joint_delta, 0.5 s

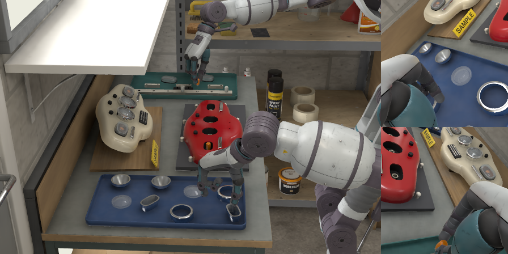R joints 19 59 -20 108 76 -55 -34, 549 -351 78, 0 0 -100, 61 79 0, 0, tips 21 44 153, 24 72 155, 9 55 79. L joints -7 36 13 122 50 -67 -17, 457 386 68, -1 0 -100, -90 43 1, 41, tips 22 -16 153, 21 -100 155, 8 -54 93. Torso joints 539. Base. Camera 451 1592 925, 6 -88 -48, -100 -6 -1

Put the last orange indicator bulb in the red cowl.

R578460429550531400407500t502513496i502488496m500500500 L500500500500500500500501t500500500i500500500m500500500 B500500500
